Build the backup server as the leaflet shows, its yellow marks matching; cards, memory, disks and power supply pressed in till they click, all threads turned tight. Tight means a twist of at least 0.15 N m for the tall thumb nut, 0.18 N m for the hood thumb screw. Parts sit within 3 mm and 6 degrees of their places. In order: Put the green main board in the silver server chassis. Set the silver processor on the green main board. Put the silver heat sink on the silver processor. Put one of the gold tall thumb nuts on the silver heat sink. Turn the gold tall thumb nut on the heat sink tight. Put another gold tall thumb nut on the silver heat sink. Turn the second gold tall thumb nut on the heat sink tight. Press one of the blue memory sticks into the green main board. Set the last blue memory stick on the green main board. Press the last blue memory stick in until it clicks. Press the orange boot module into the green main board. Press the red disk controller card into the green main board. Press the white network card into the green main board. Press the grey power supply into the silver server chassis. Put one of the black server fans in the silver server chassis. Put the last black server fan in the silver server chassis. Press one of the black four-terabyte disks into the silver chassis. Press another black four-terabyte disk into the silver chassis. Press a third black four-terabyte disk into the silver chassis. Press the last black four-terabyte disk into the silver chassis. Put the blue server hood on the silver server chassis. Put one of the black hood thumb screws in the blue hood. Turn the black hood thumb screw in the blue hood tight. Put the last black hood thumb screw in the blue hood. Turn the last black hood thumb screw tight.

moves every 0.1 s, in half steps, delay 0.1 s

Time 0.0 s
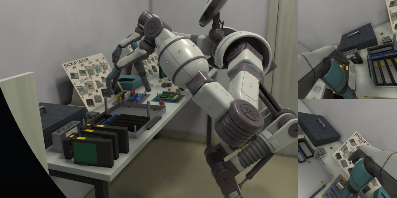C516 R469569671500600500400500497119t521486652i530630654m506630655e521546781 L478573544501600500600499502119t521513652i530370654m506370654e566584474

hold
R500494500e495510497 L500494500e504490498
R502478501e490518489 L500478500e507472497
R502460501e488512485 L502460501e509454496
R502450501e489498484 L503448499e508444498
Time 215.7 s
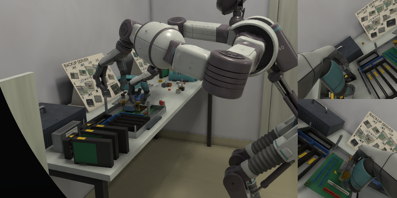C516 R482613635495600501406495533019t520531653i523586655m509554589e542528732 L460574560500600500592500460063t522483653i530401654m506400654e551541458

R500464500i500499500m500500503
R500464500e504474498
R500468500
R500478500
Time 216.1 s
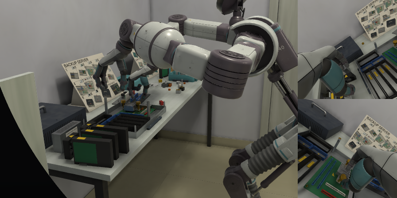C516 R482606635495600502406495533019t521530653i523586655m508554593e543524733 L460573560500600500592500460063t522483653i530401654m506400654e551541458

R500492500501500498500
hold
hold
R501500503
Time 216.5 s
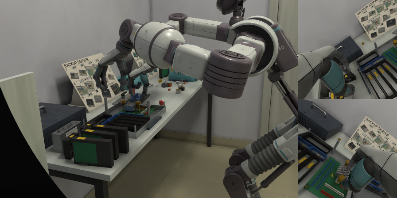C516 R482604635496600502406496533019t521530653i523586655m508554593e543522733 L460574560500600500592500460063t522483653i530401654m506400654e551541458

R500498519499502502500t500503500i500497500
R501498540501504503500t500505500i500496500
R500500568501504503500i500496500e537498549
R500500590501506503500t500504500i500495500e551496562
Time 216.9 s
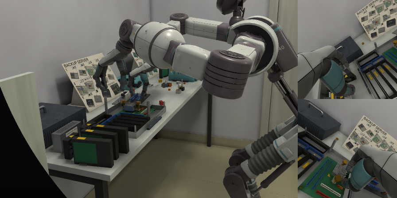C516 R482604640495600502406494534014t521534653i523583655m508554593e545523736 L460574560500600500592500460063t522483653i530401654m506400654e551541458

R501498604499508502500t500503500i500496500e563496573
R501498607499508502500t500503500i500496500e568502573
R500496609501508503500e571498571
R500500609501506503500t501510497i502490497m500500497e573504567
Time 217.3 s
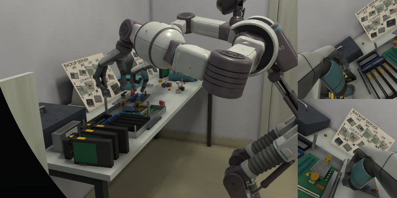C516 R482604661493600502408493539008t521537653i523578655m508554593e557522750 L460573560500600500592500460063t522483653i530401654m506400654e551541458

R500502609500508504500t500501500i500499500m500501500e573504560
R501506604500508504500t501504499i501495499m500500499e573510557
R501518585501506503500t501509497i501491497m500500497e554518541
R500532561502504501500t500498501i500502501m500500501e537522528
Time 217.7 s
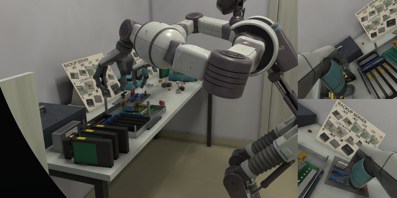C516 R482605683491600502411491544001t522542652i524573654m508555592e573523763 L460574560500600500592500460063t522483653i530401654m506400654e551541458

R500538531i499507502m500500502e512518510
R499536509
R500522500
hold
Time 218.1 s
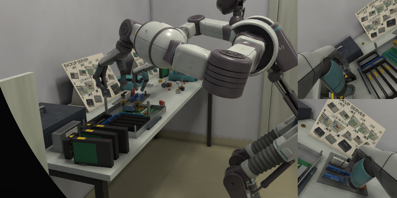C516 R482612689491600503411490545005t522540653i524577655m508555593e577527766 L460573560500600500592500460063t522483653i530401654m506400654e551541458

hold
hold
R500512500
R498526499
R498536499
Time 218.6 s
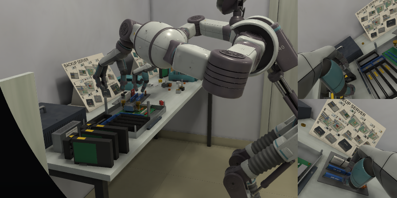C516 R482613689490599503411490545006t522540653i524577655m508555593e577528766 L460573560500600500592500460063t522483653i530401654m506400654e551541458

R499538502499500502500e497520501
R499534502e497514501
R500526500
R501514498
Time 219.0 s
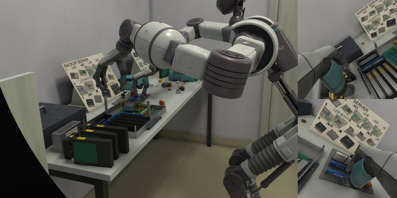C516 R482620689490599503411490545006t522540653i524577655m508555593e576532766 L460574560500600500592500460063t522483653i530401654m506400654e551541458

hold
hold
Rt500502500i500498500
Rt500505500i501495500
hold
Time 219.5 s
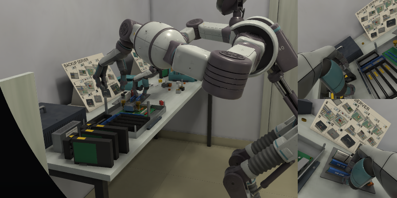C516 R482622689490599503411490545005t522540653i524577655m508555593e575534766 L460573560500600500592500460063t522483653i530401654m506400654e551542458

Rt500505500i501495500
Rt500504500i500495500
Rt500504500i500495500
Rt499500500i500499500
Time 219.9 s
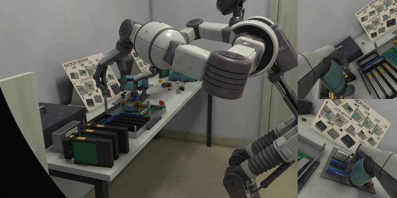C516 R482622689490599503411490545000t522545653i525571655m508555593e575534766 L460573560500600500592500460063t522483653i530401654m506400654e551542458

Rt501512496i502487495m500500498
Rt503525490i505476489m500499496
Rt504534484i506468483
Ri505469484m500500496
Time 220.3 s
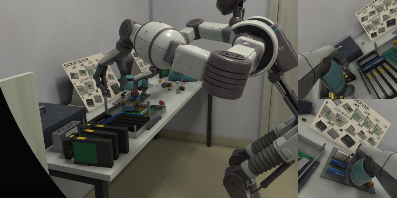C516 R482622689490599503411490545000t522547653i526568655m508554591e575534766 L460573560500600500592500460063t522483653i530401654m506400654e551542458

Ri502468484m500500496
Rm500500496
Ri506468484m500500496
hold
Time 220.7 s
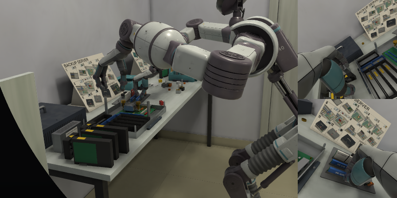C516 R482622689490599503411490545000t521548652i525568655m508554586e575534766 L460574560500600500592500460063t522483653i530401654m506400654e551542458

R500498500t506531486m500500496
R500482500
R502462501m500500497
R502440501m500501497e513464506
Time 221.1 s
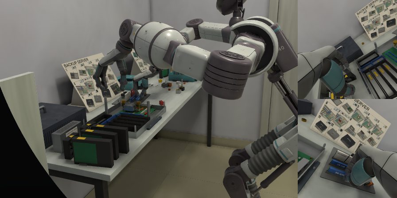C516 R482621689490599503411490545000t521548652i525568655m509554582e576533766 L460574560500600500592500460063t522483653i530401654m506400654e551542458

R500424500e512454503
R498410492500496500500e512446500 Le500498500
R497406479501488498500e509446496
R494434461501478498500e504462498
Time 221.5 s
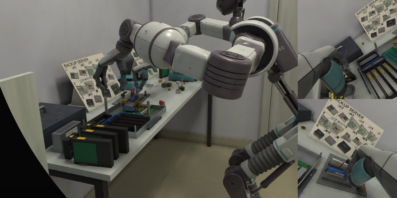C516 R482606689489599503411489544000t521548652i525568655m509555579e578525767 L460573560500600500592500460063t522483653i530401654m506400654e551542458

R492468445498468499500e492484490
R490494437498462499500e488498493
R488498436500460500500e485498490
R491502435500462500500e481500488
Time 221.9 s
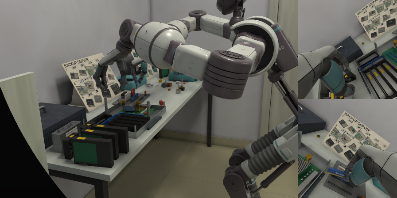C516 R481597678490600501404490525000t521548652i525568655m509555579e577520765 L460573560500600500592500460063t522483653i530401654m506400654e551541458

R492504434497462501500e479502485
R489502434497460501500e479502485
R488502436499460502500e477502483
R489502434499462502500e476498482
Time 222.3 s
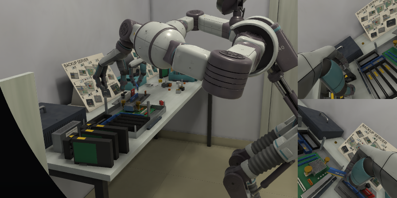C516 R479597665490600498401490497000t521548652i525568655m509555579e573519762 L460573560500600500592500460063t522483653i530401654m506400654e551541458

R489504434497462501500
R489502434497460501500
R489504434497460501500
R489502434498462499500e467492470
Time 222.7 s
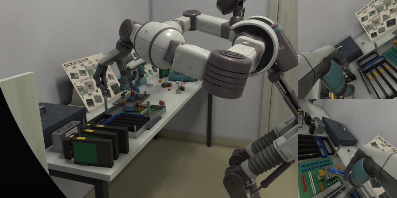C516 R476598651491599495405490470000t521548652i525568655m509555579e567518757 L460573560500600500592500460063t522483653i530401654m506400654e551541458

R489504434498462499500e466486467
R489502434497462501500e466488464
R489502434499462502500e464494463
R489502434499460502500e462496459
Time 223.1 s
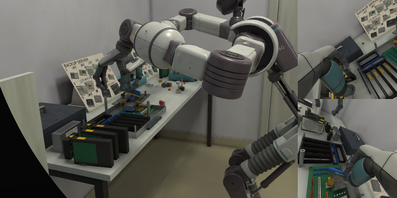C516 R474598637493599493417490445000t521548652i525568655m509555579e559516750 L460574560500600500592500460063t522483653i530401654m506400654e551542458

R489506434498460499500
R488520436498462499500
R488534440498466499500
R493558462498478499500e468554475
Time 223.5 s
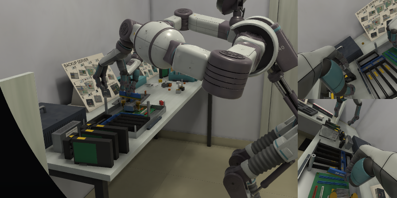C516 R472600624495599491436490424000t521548652i525568655m509555579e551518742 L460573560500600500592500460063t522483653i530401654m506400654e551541458

R497568486e481544486
R501562498499498502500e490532494
R502544501t507532486m500501500
R502524501
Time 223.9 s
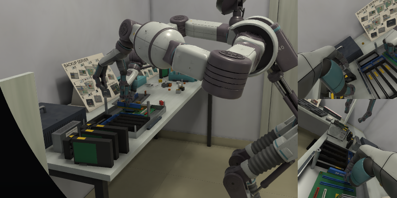C516 R471612618497599490444490418000t521548652i525568655m509555579e546527738 L460573560500600500592500460063t522483653i530401654m506400654e551541458

hold
hold
R500500500
R500502500
R500506500497500501500
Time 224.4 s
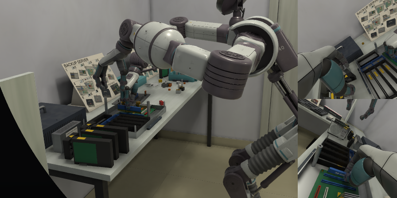C516 R471615618496599490444489418000t521548652i525568655m509556579e546529738 L460573560500600500592500460063t522483653i530401654m506400654e551542458

R500512500494500499500
R500516500
R500516500
R501516498
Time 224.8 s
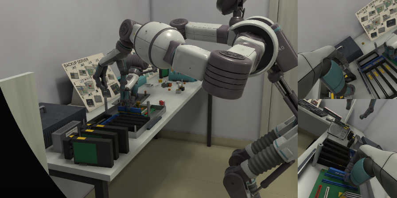C516 R471617618497599487444488418000t521548652i525568655m509556579e546532739 L460573560500600500592500460063t522483653i530401654m506400654e551542458

R500516500
R500510500499500502500
hold
hold
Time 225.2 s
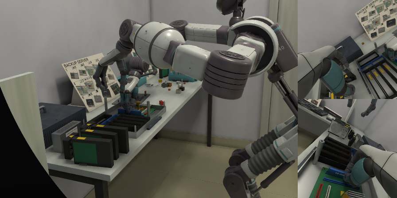C516 R471620618497599487444487418000t521548652i525568655m509556579e546534739 L460573560500600500592500460063t522483653i530401654m506400654e551542458

hold
R500506500
R500512500t508532485
R500518500e496508495
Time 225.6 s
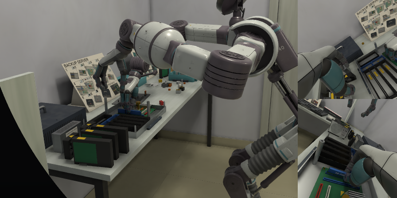C516 R471620618496599486444487418000t521548652i525568655m509556579e546534739 L460573560500600500592500460063t522483653i530401654m506400654e551542458

R500524500e496508495
R499530502e496512495
R499536502t504531486e494520494
R499542502e494520494
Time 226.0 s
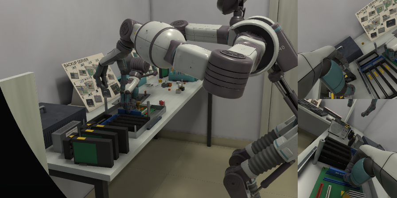C516 R472620618496599486444486418000t521549652i525568655m509556579e546534739 L461573560500600500592500460063t522483653i530401654m506400654e551541458

R499546502e494522494
R497546501e494520494
Re494520494
R497538501
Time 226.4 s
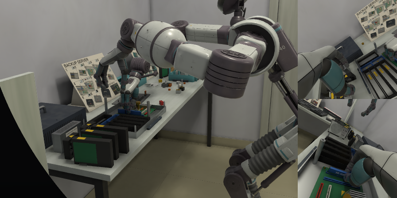C516 R472621618495599486444485419000t520549652i525568655m509556579e546535739 L461573560500600500592500460063t522483653i530401654m506400654e551541458

R497530501
R497522501
R498514499
R498506499
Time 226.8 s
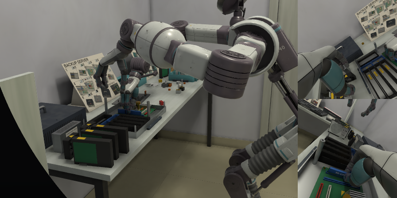C516 R472621618496599486444486418000t520549652i525568655m509556579e546534739 L461573560500600500592500460063t522483653i530401654m506400654e551542458

R500500500
R500500500
Re498496496
hold
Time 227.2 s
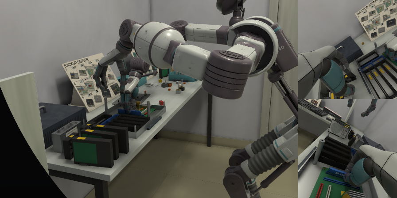C516 R472620618496599486444487418000t520548652i525568655m509556579e546534739 L460573560500600500592500460063t522483653i530401654m506400654e551542458

hold
Rt504524490i505475489
Rt501508497i501491497
Rt500499500i500501500
hold
Ri500501500
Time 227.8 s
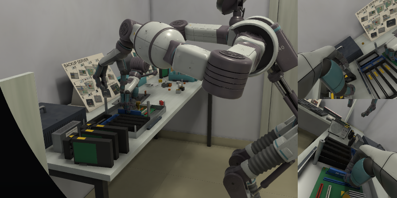C516 R472620618496599486444487418000t520547652i524569655m509556579e546533739 L460573560500600500592500460063t522483653i530401654m506400654e551541458

Rt501500500
Rt501498500i500502500
Rt501496499i500503499
Ri499504499
Rt500498500i500502500m500499502
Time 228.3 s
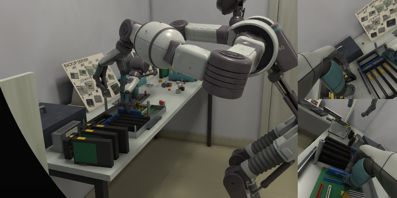C516 R472620618496599487444487418000t521544652i524572654m509556579e546533739 L460573560500600500592500460063t522483653i530401654m506400654e551541458

R500498500t500499501i499502501m500501505
R500488500m500500506
R500478500t501499501m500497507
R500466500m500498508
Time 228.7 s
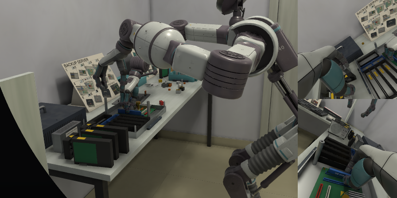C516 R472619618496599487444487418003t521542653i524575655m509556584e546533739 L460573560500600500592500460063t522483653i530401654m506400654e551541458

R500462500e505476503
R500464500m500501504e505476503
R500474500m500501503e503486502
R500486500m500500502e502492501
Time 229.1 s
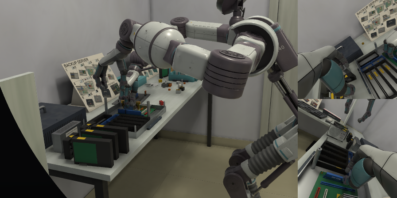C516 R472612618496599486444487418003t521541653i524575655m509554591e547529739 L460573560500600500592500460063t522483653i530401654m506400654e551541458

hold
hold
hold
R499482506498502499500t500499500i500501500
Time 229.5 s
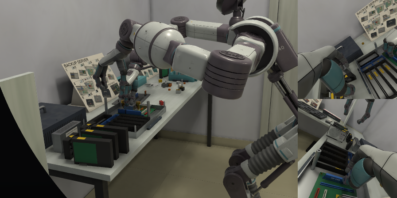C516 R471610618496599487444487418003t521541653i524575655m509554593e547528740 L460573560500600500592500460063t522483653i530401654m506400654e551542458

R499466516498508499500t500498500i500502500
R503464537500518500500
R505476555501528498500e534450528
R505488567501534498500
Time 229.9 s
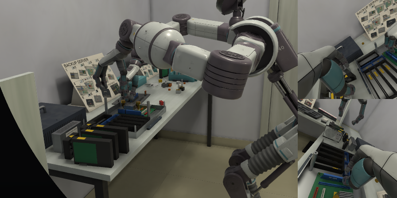C516 R472605623495599487437487424006t521539653i524577655m509554593e550524742 L460574560500600500592500460063t522483653i530401654m506400654e551542458

R505496571501536498500
R505502574503538499500
R505500574503538499500
R505500574503538499500e539510539
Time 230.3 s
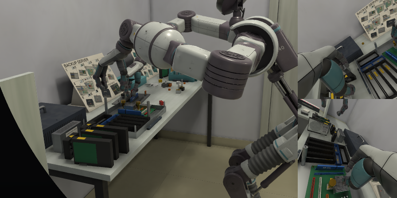C516 R473604639493599489419488443006t521539653i524577655m509554593e558520750 L460574560500600500592500460063t522483653i530401654m506400654e551542458

R504500573503538499500e537510535
R504500573503538499500e538512533 Le499502502
R505502571501536498500e536512532
R505498571503536499500e534506528
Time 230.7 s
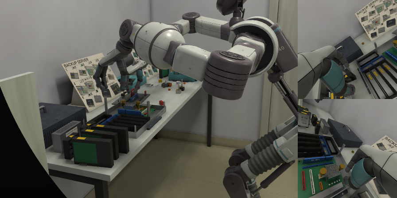C516 R474604654491599492406489467006t521539653i524577655m509554593e567523758 L460573560500600500592500460063t522483653i530401654m506400654e551542458

R505500574503538499500e532504525
R506502573503538499500e530506524
R504502573503538499500e526506519
R504502573503538499500e526502519
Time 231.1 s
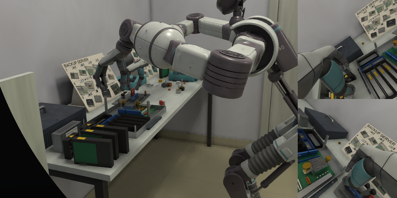C516 R475604669490599495401489493006t521539653i524577655m509554593e574524764 L460573560500600500592500460063t522483653i530401654m506400654e551541458

R504500573501538498500e522502514
R505498571504538498500e519502514
R505500571504536498500e519500512
R505502571504536498500e515500510
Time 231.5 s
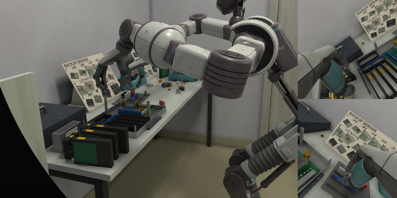C516 R476603685489599499403490521006t521539653i524577655m509554593e580525768 L460573560500600500592500460063t522483653i530401654m506400654e551541458

R503506570501536498500e515502510
R503520556503530499500e505508503
R502536542503522499500e499514502
R501542522e494520499
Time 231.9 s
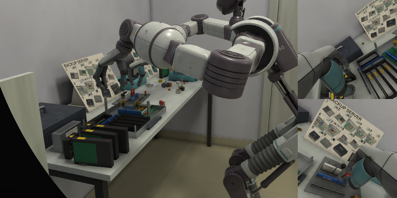C516 R477606698490599502410490542006t521539653i524577655m509554593e583526770 L460573560500600500592500460063t522483653i530401654m506400654e551541458

R500536507501504498500e494514499
R502522501e492510495
hold
R501504498
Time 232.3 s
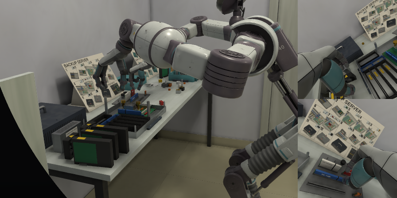C516 R477612700491600502411491545006t521539653i524577655m509554593e582529770 L460573560500600500592500460063t522483653i530401654m506400654e551541458

hold
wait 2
R499512502
R497524501502498501500
R497536501
